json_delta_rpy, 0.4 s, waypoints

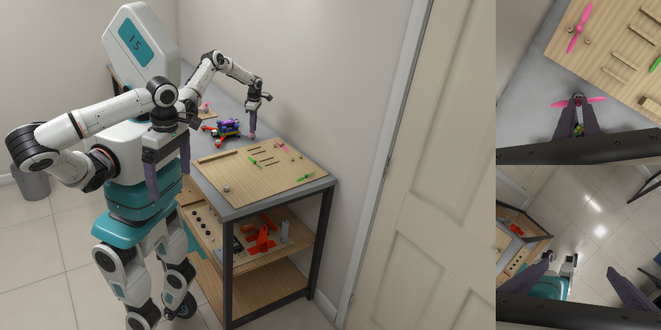R 318 -196 403, 0 0 -100, 0 -100 0, 128. L 93 771 66, 0 0 -100, 16 -99 0, 15. Base. Camera 881 -875 1020, -37 75 -54, 89 46 3

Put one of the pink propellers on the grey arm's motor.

{"right": {"position": {"x": 0.1, "y": 2.1, "z": 0.4}, "rotation": {"roll": -0.1, "pitch": 0.0, "yaw": 0.0}}, "left": {"position": {"x": -0.1, "y": -0.9, "z": -3.0}, "rotation": {"roll": -0.2, "pitch": 0.1, "yaw": -0.1}, "grip": 0.00}, "base": {"forward": 0.1, "left": 0.0, "turn_left": 0.0}}
